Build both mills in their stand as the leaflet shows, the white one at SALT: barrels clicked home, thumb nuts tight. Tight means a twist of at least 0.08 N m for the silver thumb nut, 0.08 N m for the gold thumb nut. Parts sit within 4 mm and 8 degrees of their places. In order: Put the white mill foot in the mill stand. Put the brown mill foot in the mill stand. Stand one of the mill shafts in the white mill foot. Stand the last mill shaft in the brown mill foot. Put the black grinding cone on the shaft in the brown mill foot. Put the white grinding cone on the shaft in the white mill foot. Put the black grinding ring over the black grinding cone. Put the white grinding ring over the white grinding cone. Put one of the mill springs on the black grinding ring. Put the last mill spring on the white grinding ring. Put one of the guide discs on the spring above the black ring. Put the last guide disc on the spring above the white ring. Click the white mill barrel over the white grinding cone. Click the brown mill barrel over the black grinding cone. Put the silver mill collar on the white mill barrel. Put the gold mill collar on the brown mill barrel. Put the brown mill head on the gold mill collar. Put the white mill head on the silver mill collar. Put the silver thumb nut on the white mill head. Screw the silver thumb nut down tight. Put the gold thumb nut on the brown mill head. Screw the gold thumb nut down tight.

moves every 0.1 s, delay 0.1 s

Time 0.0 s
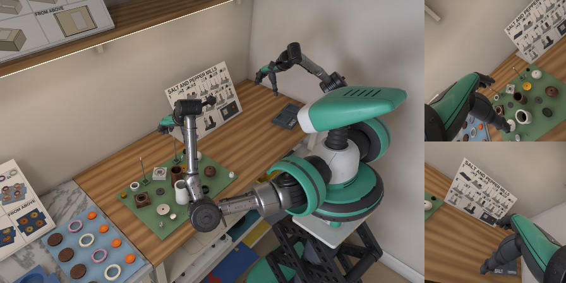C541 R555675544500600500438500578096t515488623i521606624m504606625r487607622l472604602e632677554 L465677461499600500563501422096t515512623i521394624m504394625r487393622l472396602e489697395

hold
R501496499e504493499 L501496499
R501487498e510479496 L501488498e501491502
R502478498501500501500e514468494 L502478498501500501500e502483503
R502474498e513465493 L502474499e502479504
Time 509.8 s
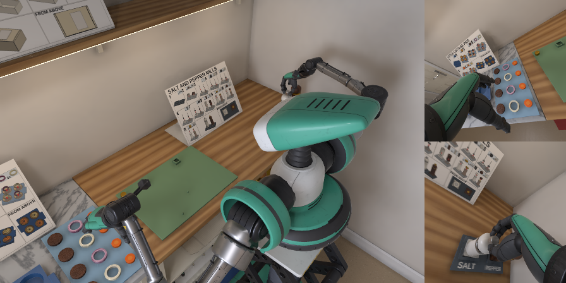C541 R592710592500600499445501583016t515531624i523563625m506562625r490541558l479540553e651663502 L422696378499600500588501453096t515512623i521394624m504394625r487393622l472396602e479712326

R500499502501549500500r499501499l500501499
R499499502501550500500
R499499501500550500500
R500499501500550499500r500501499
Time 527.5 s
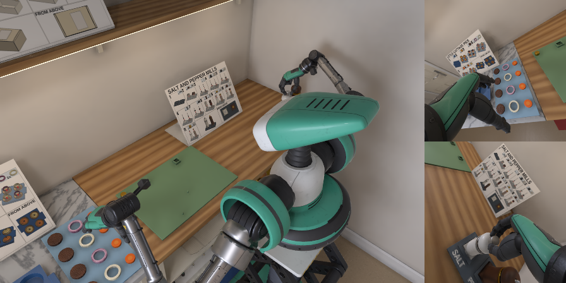C541 R593710593501600500403500524016t516532624i523562624m506564625r490540562l479540556e642675512 L422696379499600500588501453096t515512623i521394624m504394625r487393622l472396602e479713326

R499499500500549501500t500514496i500496499m500490496l500500498
R499499500501548500500t500512497i500498499m500492497r500501497l500500498
R499499500501547500500t500510497l500501498e502475489
R499499500501546500500t499509497i500499499m500493497
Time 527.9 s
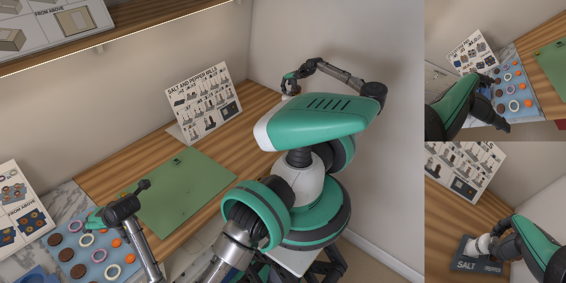C541 R593710593501600499442501581016t516532624i523561624m506564625r490540559l479541553e650659502 L422696378499600500588501453096t515512623i521394624m504394625r487393622l472396602e479713326

R499499501501548500500i500499500r500501499l500501499
R499499502501546500500m500492497
R500498501501538500500t500511497i499498500m499491497r499501499l500500499
R500498501500530500500i499497499r499501499
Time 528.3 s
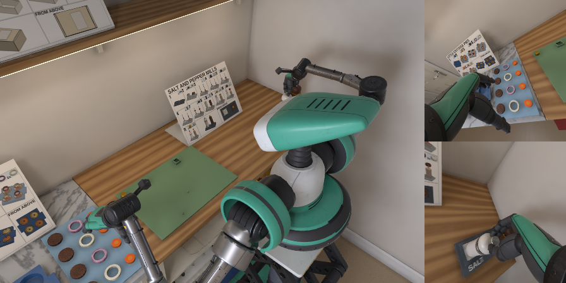C541 R592710593500600500505500600017t515531624i524562624m507564625r490542557l478542551e647655503 L422696378499600500588501453096t515512623i521394624m504394625r487393622l472396602e479713326

R500499500500525500500t500512497m499490496
R501500500500524500500e490530516
R502500500500521500500
R503501500500519500500e487487507
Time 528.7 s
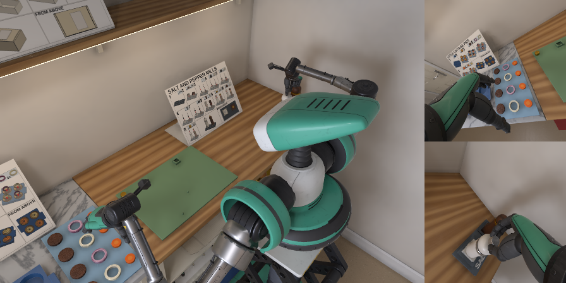C541 R592709593500600501543500590016t515531624i523561624m506564625r490542556l478542551e643664510 L422696378499600500588501453096t515512623i521394624m504394625r487393622l472396602e479713326

R501500499500517500500t500508498i500499500m500492498r500501500
R499498500500516500500t500506498i501500500m500494498e481467504
R499498500500516500500
R500498500500515500500t499506498i500501500l501500501
